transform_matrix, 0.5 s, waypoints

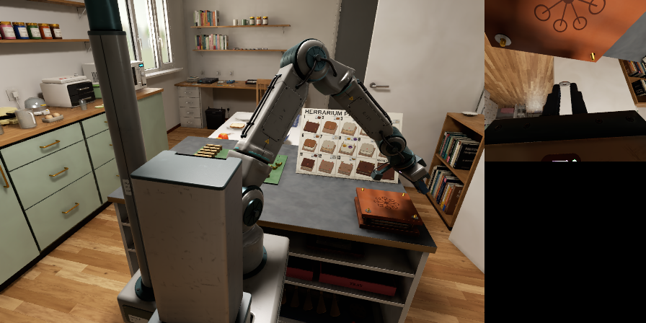R 427 -518 117, 24 -62 -75, 93 36 0, 16. Base. Camera -454 -163 560, 88 24 -42, 26 -96 -1
matrix: -0.271 0.932 0.240 0.427 0.700 0.362 -0.616 -0.518 -0.661 0.001 -0.750 0.117; gripper: 0.016
base: 0.000 0.000 0.000

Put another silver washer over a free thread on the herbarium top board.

matrix: -0.460 0.787 0.411 0.463 0.591 0.617 -0.521 -0.374 -0.663 0.003 -0.748 0.104; gripper: 0.010
